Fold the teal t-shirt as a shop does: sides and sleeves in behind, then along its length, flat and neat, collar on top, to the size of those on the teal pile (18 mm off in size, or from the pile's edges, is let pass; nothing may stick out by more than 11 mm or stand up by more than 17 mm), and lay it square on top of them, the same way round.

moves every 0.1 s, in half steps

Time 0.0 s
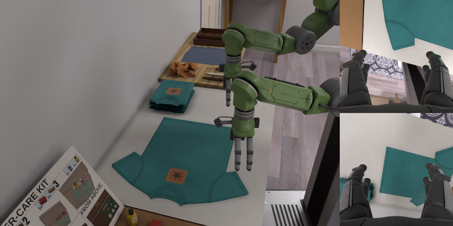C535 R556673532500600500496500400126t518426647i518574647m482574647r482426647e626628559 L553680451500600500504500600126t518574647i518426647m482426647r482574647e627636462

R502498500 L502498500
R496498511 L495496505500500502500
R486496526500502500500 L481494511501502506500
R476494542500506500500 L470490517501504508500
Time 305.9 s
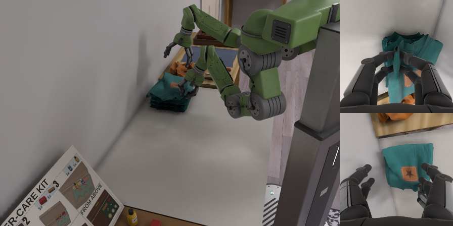C535 R501679633470595506588530463109t518437647i518563647m482562647r482437647e585641594 L509708593457590512414456525001t519510644i518493643m482492643r482510644e566678519

L508500497500502500500
L508500497
L510498498
L510498498
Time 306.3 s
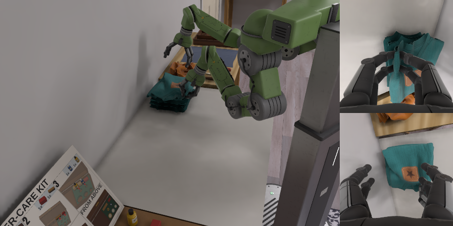C535 R501679633470595506588530463109t518437647i518563647m482562647r482437647e585641594 L511709592457590512414456526001t519510644i518493643m482492643r482510644e566679518

L510500497
L510500497
L508498499502500500500
L508498499
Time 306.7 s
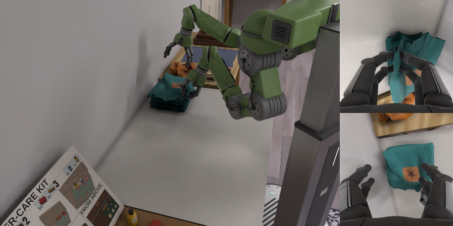C535 R501679633470595506588530463109t518437647i518563647m482562647r482437647e585641594 L512709592457590513414456525001t519510644i518493643m482492643r482510644e567679517

L508498497
hold
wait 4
L504500499
L502502500500500498500
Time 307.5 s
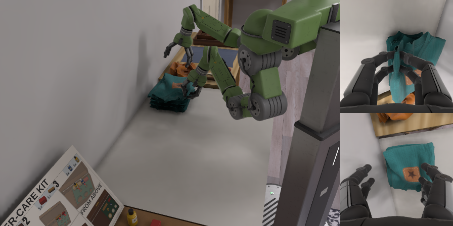C535 R501679633470595506588530463109t518437647i518563647m482562647r482437647e585641594 L513709592458590513414456525001t519510644i518493643m482492643r482510644e567679517

L502502498
L500502498498500498500i500537473m500538473
L500502500497500496500t500480489i500528482m500529482r500468481
L500500500t500496499i500507497m500508497r500489496
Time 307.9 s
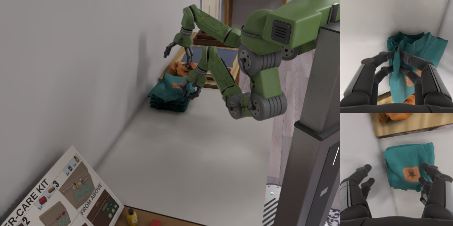C535 R501679633470595506588530463109t518437647i518563647m482562647r482437647e585641594 L512710592460591512413458525001t519510644i518493643m482492643r482511644e566678518

L500500500500502498500t500507503i500491503m500492503r500506502
L500498500497502496500t500508503i500488504m500489503r500508503
L498498500497500496500t500512502i500483503m500486502r500512502
L496496501499500496500t500505501i500491502m500492501r500507501
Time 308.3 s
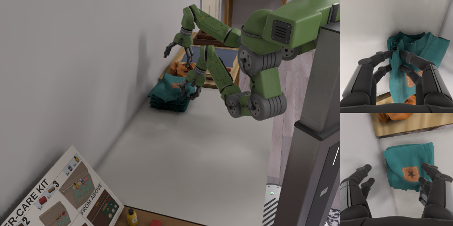C535 R501679633470595506588530463109t518437647i518563647m482562647r482437647e585641594 L512710592462592511412461527019t519518647i518483646m482483646r482517647e566678519

L496496501499500496500t500505500i500493500m500493500r500507500
L496494501499500496500i500498500m500498500r500503500
L496492503499500496500t500505500i500496500m500496500r500505500
L496492503499500496500t500502500i500498500m500498500r500502500
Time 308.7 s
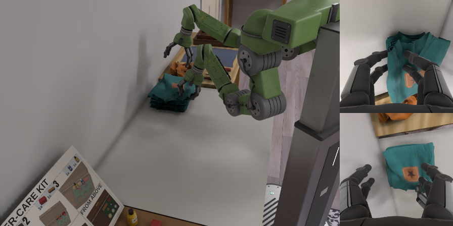C535 R501679633470595506588530463109t518437647i518563647m482562647r482437647e585641594 L511709592465593510411464527031t519523647i518477647m482477647r482523647e564676520

L498492500497500496500t500505500i500495500m500495500r500505500
L500490498497500496500t500502500i500498500m500497500r500502500
L500486500499500496500t500505500i500495500m500494500r500505500
L500484500499500496500t500502500i500498500m500498500r500502500
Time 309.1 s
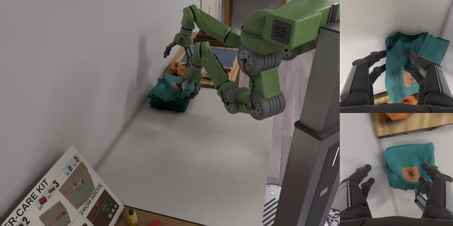C535 R501679633470595506588530463109t518437647i518563647m482562647r482437647e585641594 L510707592468594509410467527039t519528647i518473647m482472647r482527647e563675522

L502482500499500494500t500506500i500494500m500494500r500506500
L500478500t500502500i500498500m500498500r500502500
L498478500497500496500t500506500i500494500m500494500r500506500
L498480500497500494500t500502500i500498500m500498500r500502500
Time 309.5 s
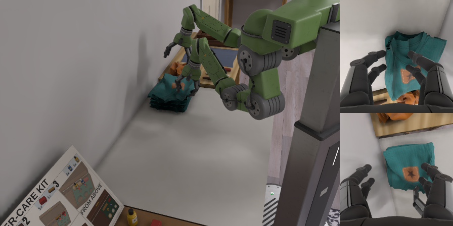C535 R501679633470595506588530463109t518437647i518563647m482562647r482437647e585641594 L509703593472596508409470528048t519532647i518469647m482468647r482532647e561672524

L494480501499500494500t500506500i500493500m500494500r500507500
L492480503499500494500t500502500i500497500m500498500r500502500
L491480505499500496500t500506500i500493500m500494500r500507500
L488482504497500496500t500502500i500498500m500498500r500502500
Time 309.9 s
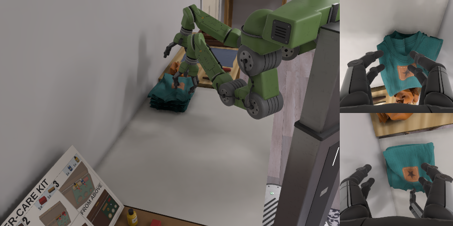C535 R501679633470595506588530463109t518437647i518563647m482562647r482437647e585641594 L507699593476597507407475528057t519537647i518463647m482464647r482536647e559668527

L488482504497500496500t500506500i500494500m500493500r500507500
L490486503499500496500
L496490501r500504500
hold
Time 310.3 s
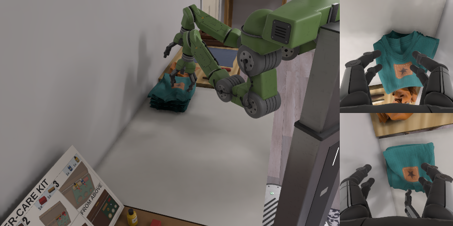C535 R501679633470595506588530463109t518437647i518563647m482562647r482437647e585641594 L505696594478597506407477528068t519542647i518458647m482458647r482542647e556665529

hold
hold
L502500500
hold
L502498500
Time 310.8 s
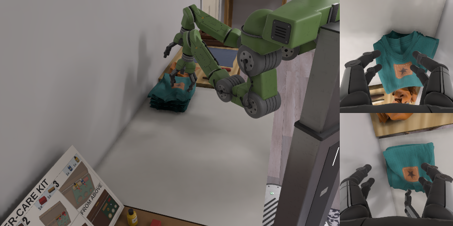C535 R501679633470595506588530463109t518437647i518563647m482562647r482437647e585641594 L505696594478597506407477528069t519543647i518458647m482457647r482542647e556665529

hold
Lt500502500i500498500m500499500r500502500
L498498500500500498500t500503500i500497500m500497500r500503500
L492498501497500494500t500502500i500498500m500499500r500502500
L488500502497500492500t500503500i500496500m500496500r500504500
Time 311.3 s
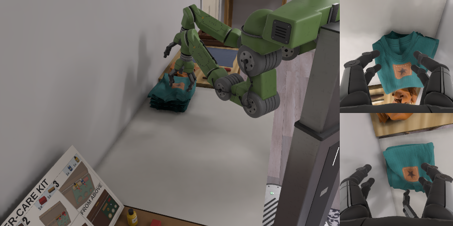C535 R501679633470595506588530463109t518437647i518563647m482562647r482437647e585641594 L504696594481598505406480528073t519545647i518456647m482456647r482545647e555664530

L488500502499500492500t500502500i500498500m500498500r500502500
L486500500498498490500t500504500i500495500m500495500r500504500
L484498502497498490500t500502500i500498500m500498500r500502500
L484498502497500490500t500504500i500495500m500495500r500505500
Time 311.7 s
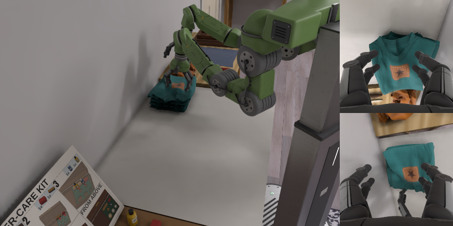C535 R501679633470595506588530463109t518437647i518563647m482562647r482437647e585641594 L500697595488599503405488528080t519548647i518452647m482452647r482548647e551660533

L484498502496500488500t500501500i500498500m500498500r500502500
L486500502496500488500t500505500i500495500m500495500r500505500
L488500500496500488500t500501500i500499500m500499500r500501500
L488500500498500488500t500505500i500495500m500495500r500505500
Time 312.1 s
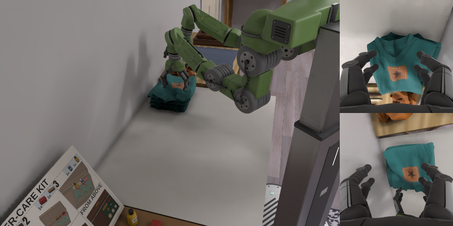C535 R500679633470595506588530463109t518437647i518563647m482562647r482437647e585641594 L497697595498600500404498528087t519552647i518448647m482448647r482551647e545656537

L490500500498500490500t500501500i500499500m500499500r500501500
L492502499497500490500t500505500i500495500m500495500r500505500
L492504501497500490500t500501500i500499500m500499500r500501500
L494506501499500492500t500505500i500495500m500495500r500506500
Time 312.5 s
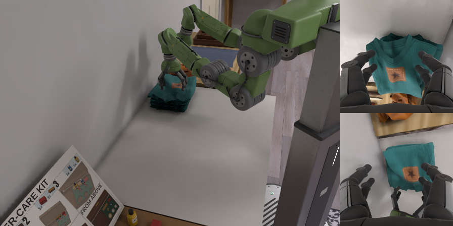C535 R501679633470595506588530463109t518437647i518563647m482562647r482437647e585641594 L494698596506600498404506528094t519555647i518445647m482445647r482555647e541652539

L496506501499500492500t500501500i500499500m500499500r500501500
L496508499499500494500t500506500i500494500m500494500r500506500
L498508498499500494500t500501500i500499500m500499500r500501500
L500506500499500494500t500505500i500494500m500494500r500506500
